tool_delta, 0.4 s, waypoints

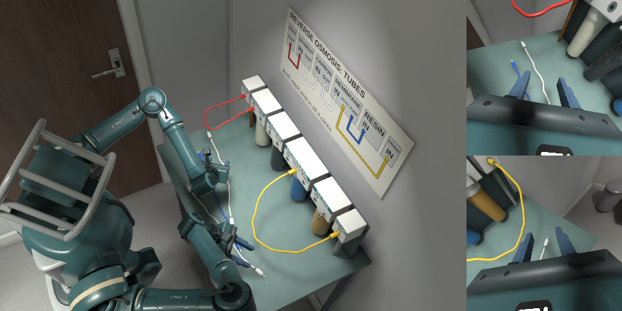R 50 1181 466, 78 59 -19, -24 0 -97, 44. L -48 1211 826, 19 58 79, 97 0 -23, 54. Base. Camera 1339, 0 82 58, 100 0 0

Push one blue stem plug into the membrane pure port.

R438484493475500518500 L487424587539499472503 B500500500
